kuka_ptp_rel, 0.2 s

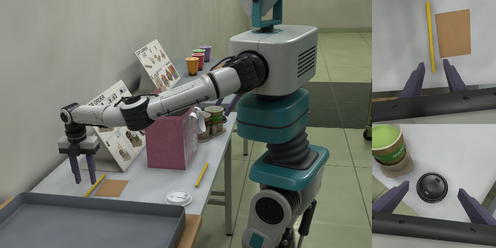R joints 42 68 -56 59 -62 59 -80, 512 -485 56, 36 45 -82, 78 -62 0, 121. L joints 68 45 -74 53 -98 78 -61, 571 408 67, 3 -9 -100, -92 -39 1, 45. Torso joints 395. Base. Camera -485 1319 775, 52 -77 -36, -84 -54 -5

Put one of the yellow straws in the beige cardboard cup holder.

R: PTP_REL {A1 0.02, A2 -0.03, A3 -0.01, A4 -0.06, A5 0.00, A6 0.02, A7 -0.02}
L: PTP_REL {A1 -0.97, A2 -0.78, A3 -0.28, A4 -4.76, A5 0.22, A6 -1.10, A7 -6.18}
